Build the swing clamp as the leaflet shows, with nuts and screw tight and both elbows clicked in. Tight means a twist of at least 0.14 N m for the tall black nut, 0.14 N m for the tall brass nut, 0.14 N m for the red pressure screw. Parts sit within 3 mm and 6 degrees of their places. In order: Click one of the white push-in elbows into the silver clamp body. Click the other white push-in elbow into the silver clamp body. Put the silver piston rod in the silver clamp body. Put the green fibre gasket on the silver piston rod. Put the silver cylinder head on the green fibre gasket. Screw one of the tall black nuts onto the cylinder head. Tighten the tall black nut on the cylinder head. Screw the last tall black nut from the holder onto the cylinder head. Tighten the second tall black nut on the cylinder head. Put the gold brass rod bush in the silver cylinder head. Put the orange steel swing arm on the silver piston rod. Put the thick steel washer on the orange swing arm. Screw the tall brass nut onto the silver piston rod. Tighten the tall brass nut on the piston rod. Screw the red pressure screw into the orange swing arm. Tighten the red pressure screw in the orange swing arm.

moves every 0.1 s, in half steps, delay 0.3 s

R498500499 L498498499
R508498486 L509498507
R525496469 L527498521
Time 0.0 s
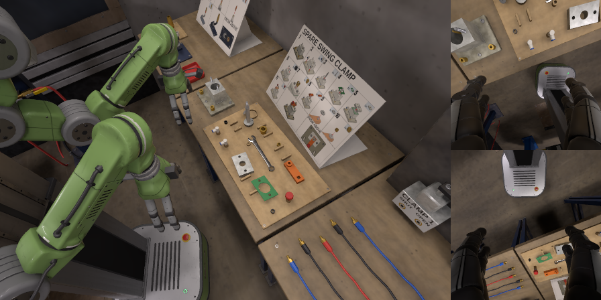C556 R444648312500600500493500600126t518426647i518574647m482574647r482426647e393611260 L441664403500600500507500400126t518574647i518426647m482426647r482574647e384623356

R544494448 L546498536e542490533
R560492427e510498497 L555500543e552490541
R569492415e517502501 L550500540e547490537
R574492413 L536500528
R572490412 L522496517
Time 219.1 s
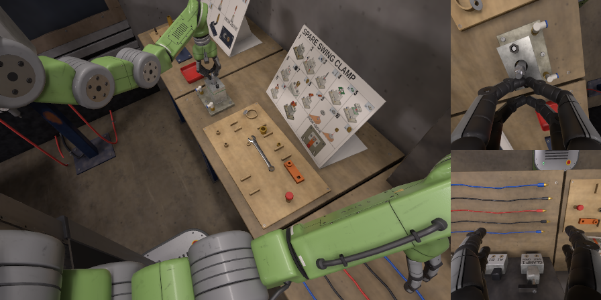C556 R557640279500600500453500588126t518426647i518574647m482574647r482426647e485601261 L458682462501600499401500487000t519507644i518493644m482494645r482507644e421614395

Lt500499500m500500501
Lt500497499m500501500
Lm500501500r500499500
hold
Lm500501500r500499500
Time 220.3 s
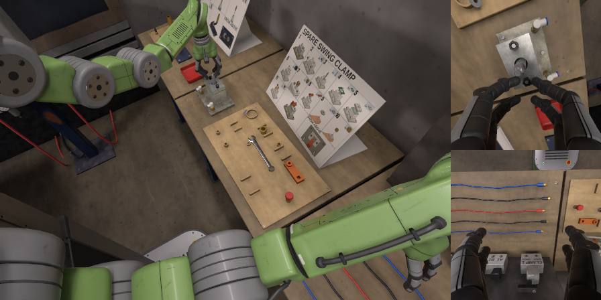C556 R557640279500600500453500588126t518426647i518574647m482574647r482426647e485601261 L458682463500600500401500487016t518516646i518484647m482484647r482516647e421614395

Lm500505500r500495500
Lm500506500r500494500
Lt500498500i500504499m500503499r500497499
Lt500488495i500517492m500514492r500486492
Lt500480491i500528485m500525484r500475484
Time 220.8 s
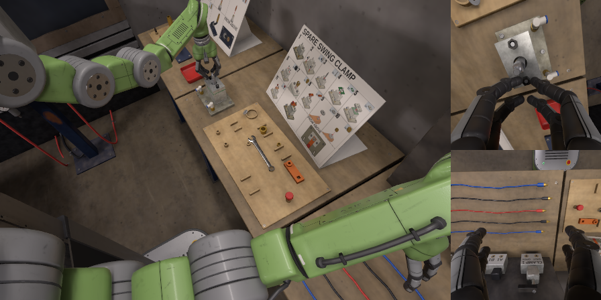C556 R557640279500600500453500588126t518426647i518574647m482574647r482426647e485601261 L457683463500600500401500487012t518515647i518486647m482491647r482509647e421614395

L500498497500502500500t500480490i500530483m500526483r500474483
L501496498501516498500i500530483m500526484r500474484
L504498498501534498500t500480490m500526484r500474484
L504500498500546500500t500478489i500530483m500528482r500472482
L504504498500550503500t500484491i500527484
L502506497502550501500i500527483m500529481r500471481
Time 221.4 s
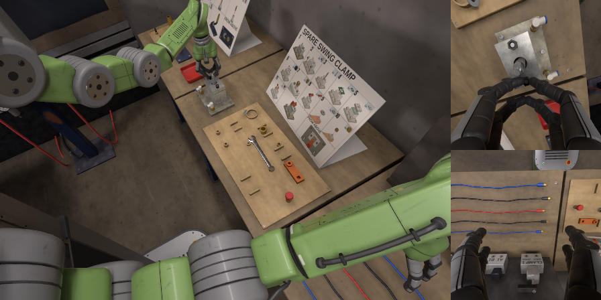C556 R557640279500600500453500588126t518426647i518574647m482574647r482426647e485601261 L458682463500600500400500491006t518512646i518491645m482495645r482505645e421614395

L502506497500548500500
L501506496500534500500
L497506498
hold
L496506499500502500500
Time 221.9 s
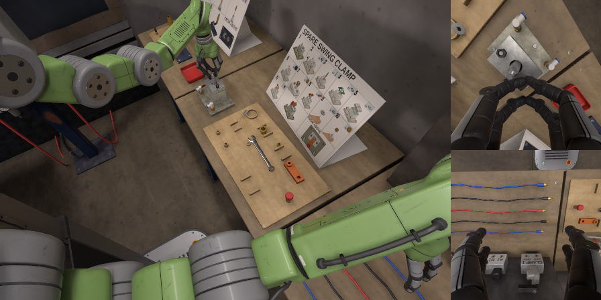C556 R557640279500600500453500588126t518426647i518574647m482574647r482426647e485601261 L460682463500600500405500531000t520508644i518493644m482495645r482505645e422613396

hold
hold
L498500499500500500500
hold
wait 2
L498498499500500500500
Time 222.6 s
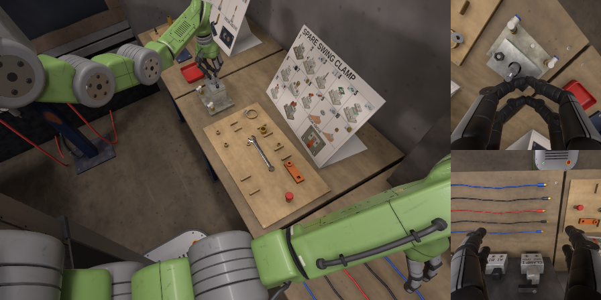C556 R557640279500600500453500588126t518426647i518574647m482574647r482426647e485601261 L460682463500600499407500537000t520508644i518494644m482495645r482505645e423612396

hold
Lm500528481r500472481
Lm500527481r500473481
L498498499500500500500t498482490
Lm500526482r500474482
Lm500525482r500475482
